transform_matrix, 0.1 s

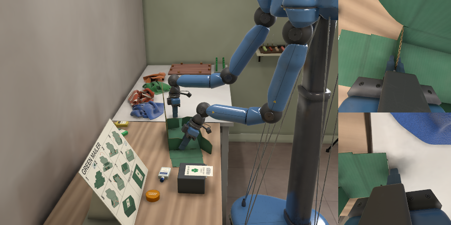R 547 -371 16, 1 -3 -100, 14 -99 3, 0. L 534 36 20, 51 3 -86, 8 -100 1, 6. Base. Camera 617 1572 871, -2 -92 -39, -100 4 -4
right matrix: 0.989 0.145 0.008 0.547 0.145 -0.989 -0.031 -0.371 0.004 0.032 -0.999 0.016; gripper: 0.000
left matrix: 0.858 0.075 0.508 0.534 0.068 -0.997 0.033 0.036 0.509 0.006 -0.861 0.020; gripper: 0.006
base: 0.000 0.000 0.000

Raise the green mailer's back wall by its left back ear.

right matrix: 0.989 0.145 0.006 0.549 0.145 -0.989 -0.031 -0.371 0.001 0.032 -0.999 0.014
left matrix: 0.864 0.075 0.498 0.535 0.066 -0.997 0.037 0.039 0.500 0.001 -0.866 0.010
